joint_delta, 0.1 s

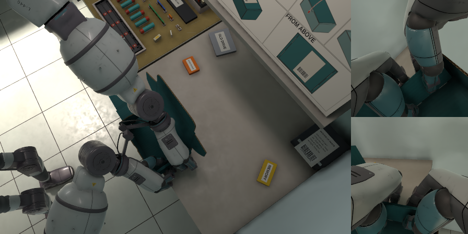R joints 52 39 -43 116 4 -97 132, 724 -235 45, 54 24 -80, 24 -96 -12, 4, tips 21 46 153, 29 69 154, 7 71 154. L joints 129 -2 -143 78 32 5 70, 781 -219 43, 23 -5 -97, -19 98 -10, 26, tips 21 -35 153, 30 -81 155, 6 -81 154. Torso joints 465. Base. Camera 753 -397 934, 6 33 -94, 94 -34 -6

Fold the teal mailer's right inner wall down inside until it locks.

R499501501501501501501496t504534484i499478490m500488494 L458587595525472496450500t500500500i500500500m500500500 B500500500
